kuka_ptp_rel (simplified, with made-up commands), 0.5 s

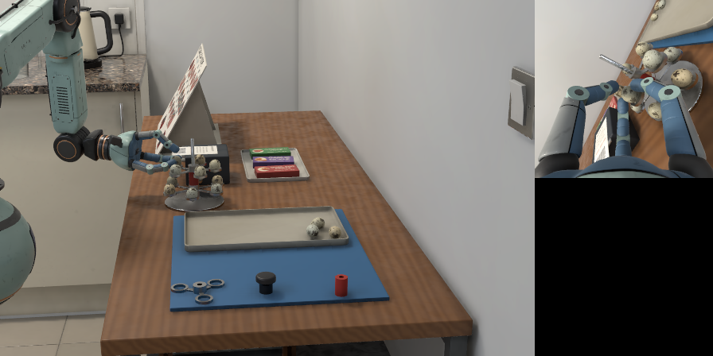R joints -42 60 104 -92 89 -11, 481 135 106, 69 -72 -9, -6 6 -100, 23, tips 0 -17 146, 18 9 146, -19 9 147. Torso joints 290. Base. Camera -391 -1524 637, 54 79 -30, 82 -57 -1

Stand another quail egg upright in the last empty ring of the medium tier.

PTP_REL {A1 -0.19, A2 -2.42, A3 1.93, A4 0.72, A5 0.90, A6 0.05}
GRIP(7.4)
